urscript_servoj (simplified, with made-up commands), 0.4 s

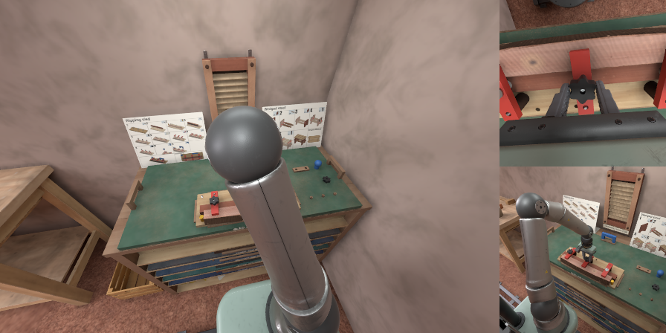R joints -43 25 -42 121 24 43 167, 455 58 122, 0 0 -100, 2 100 0, 39. Torso joints 573. Base. Camera 13 135 719, 71 -14 -69, -19 -98 0
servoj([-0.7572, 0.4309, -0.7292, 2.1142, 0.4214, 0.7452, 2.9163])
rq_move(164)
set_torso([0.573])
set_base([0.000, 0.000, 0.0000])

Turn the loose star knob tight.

servoj([-0.7567, 0.4302, -0.7284, 2.1143, 0.4205, 0.7452, 2.9172])
rq_move(129)
set_base([0.000, 0.000, 0.0001])
